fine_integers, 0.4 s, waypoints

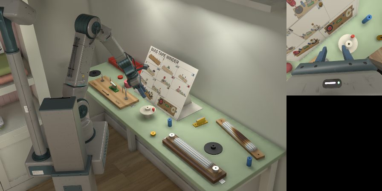R 377 -319 117, 1 -40 -91, -100 -3 0, 50. Base. Camera -1304 -386 1141, 85 4 -53, 0 -100 -6
37660,-31883,11668,20283,-19588,4248,5007,0,0,0

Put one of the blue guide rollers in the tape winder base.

25897,-41301,8997,16265,-20458,5206,5007,-5,0,2
